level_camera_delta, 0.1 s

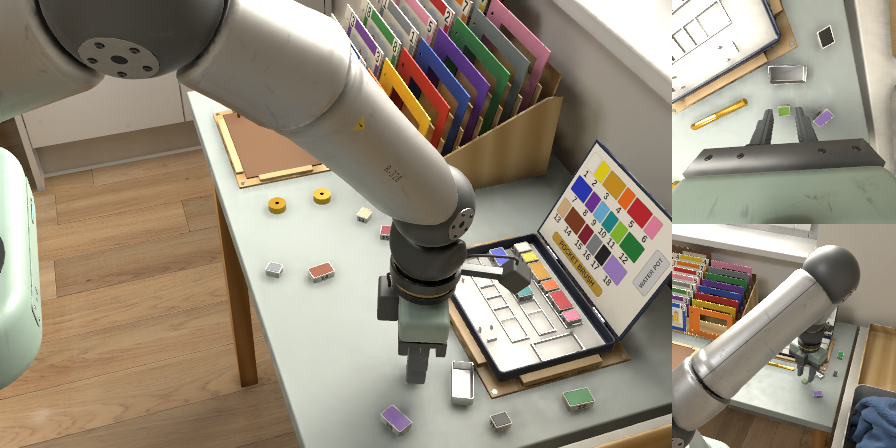R 87 692 545, 0 100 0, -6 0 -100, 30. Base. Camera 726, 0 67 74, 100 0 0

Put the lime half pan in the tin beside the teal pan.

R500512500 B500500500
